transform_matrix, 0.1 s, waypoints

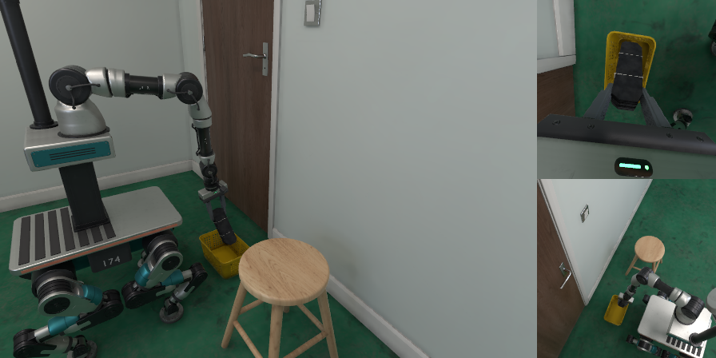R 488 -29 322, 17 10 -98, -98 -5 -17, 57. Camera -41 -1198 1120, 52 74 -43, 82 -57 2
matrix: 0.069 -0.983 0.169 0.488 -0.994 -0.052 0.101 -0.029 -0.090 -0.175 -0.980 0.322; gripper: 0.057

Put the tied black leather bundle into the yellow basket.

matrix: 0.068 -0.984 0.165 0.488 -0.995 -0.056 0.080 -0.029 -0.070 -0.170 -0.983 0.266; gripper: 0.047
